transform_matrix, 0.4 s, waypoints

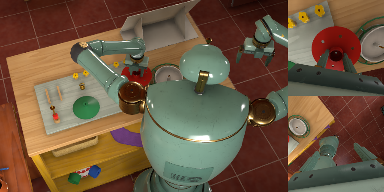R 340 -233 1170, 0 -1 -100, 0 -100 1, 110. L 429 272 872, 0 1 -100, -4 -100 -1, 43. Camera -683 128 2393, 54 5 -84, 12 -99 2
right matrix: 1.000 -0.001 0.002 0.340 -0.001 -1.000 -0.007 -0.233 0.002 0.007 -1.000 1.170; gripper: 0.110
left matrix: 0.999 -0.041 0.001 0.429 -0.041 -0.999 0.008 0.272 0.001 -0.008 -1.000 0.872; gripper: 0.043

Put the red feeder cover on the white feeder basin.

right matrix: 1.000 -0.003 0.001 0.340 -0.003 -1.000 -0.006 -0.233 0.001 0.006 -1.000 1.170
left matrix: 0.999 -0.043 0.004 0.472 -0.043 -0.999 0.003 0.153 0.004 -0.003 -1.000 0.872; gripper: 0.033
